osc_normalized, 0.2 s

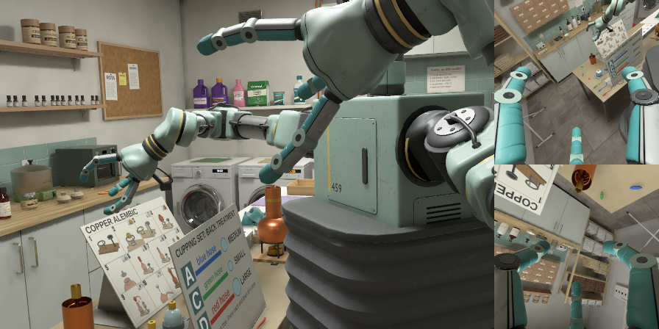R 500 -422 376, 72 -33 -61, 50 85 14, 91, tips 0 -54 147, 46 26 147, -46 27 147. L 373 262 570, 40 -82 -40, -86 -48 14, 142, tips 0 82 147, 71 -41 147, -71 -41 147. Base. Camera 575 742 569, -35 -93 -13, -93 35 -4

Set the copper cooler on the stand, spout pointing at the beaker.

[0.089, -0.094, -0.250, 0.244, -0.001, -0.197, -0.28, 0.000, 0.000, 0.000, 0.000, 0.000, 0.000, 0.000, 0.000, 0.000, 0.000, -0.003, 0.000, 0.000, 0.000, 0.000, -1.00, 0.000, 0.000, 0.000, 0.000, 0.000, 0.000, 0.000, 0.000, 0.000, 0.000, 0.000, 0.000]
